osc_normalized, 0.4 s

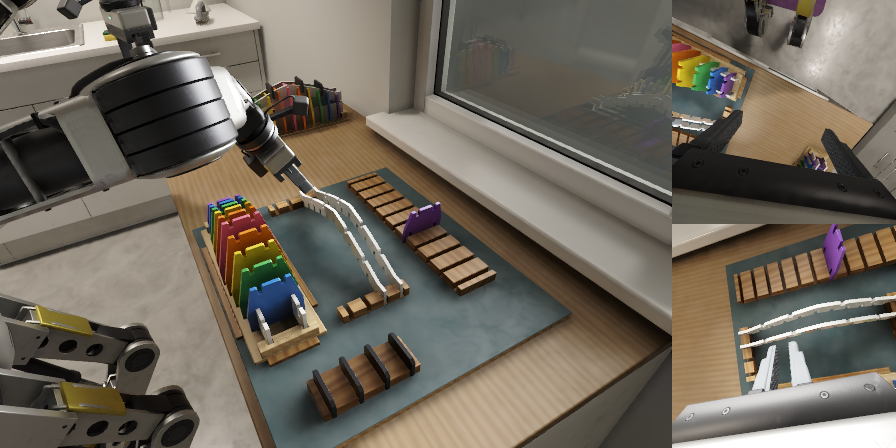R 522 -188 133, 50 -7 -86, -21 -98 -4, 15. L 390 104 294, 0 0 -100, 0 100 0, 110. Base. Camera 179 -729 528, 48 63 -61, 77 -64 -5

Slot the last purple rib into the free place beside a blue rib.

[0.405, -0.433, -0.009, 0.068, 0.082, 0.008, 0.72, 0.000, 0.000, 0.000, 0.000, 0.000, 0.000, -1.00, 0.000, 0.000, 0.000]
